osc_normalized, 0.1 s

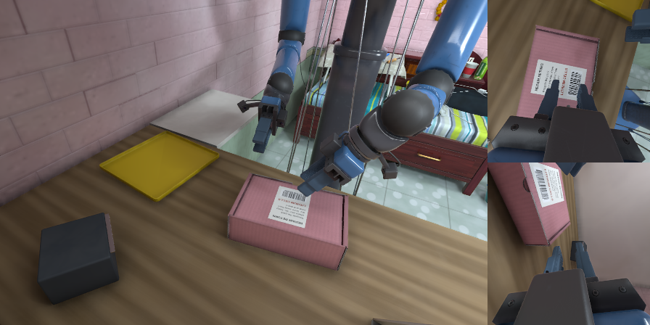R 425 -185 940, 94 5 -34, 34 2 94, 25. L 518 -48 931, 4 -57 -82, -100 -6 -1, 34. Base. Camera 992 -30 1300, -77 -26 -58, -35 93 5

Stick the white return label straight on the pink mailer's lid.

[0.000, 0.000, 0.000, 0.000, 0.000, 0.000, -0.28, 0.003, 0.116, 0.058, 0.000, 0.000, 0.000, -0.28, 0.000, 0.000, 0.000]
